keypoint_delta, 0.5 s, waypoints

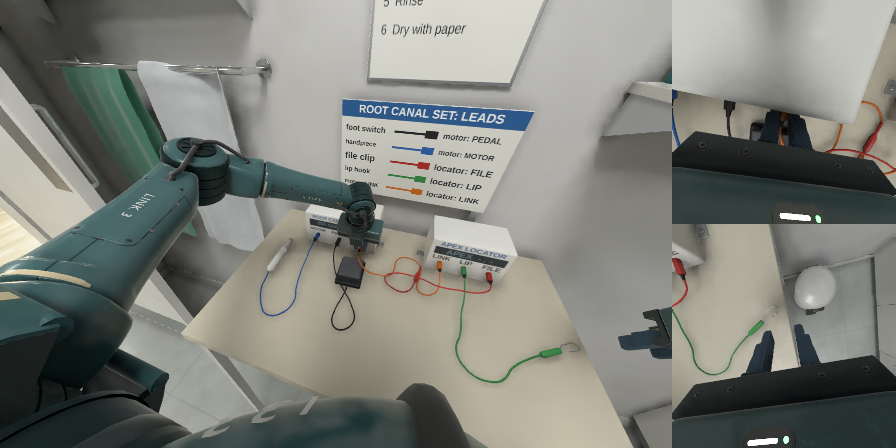R 507 386 161, 11 95 29, 95 0 -32, 30. L 72 460 471, 10 95 29, 94 0 -33, 13. Base. Camera 1353, 0 63 78, 100 0 0

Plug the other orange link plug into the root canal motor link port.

R501501502499500499499500499 L499499498489500506513500497 B500500500
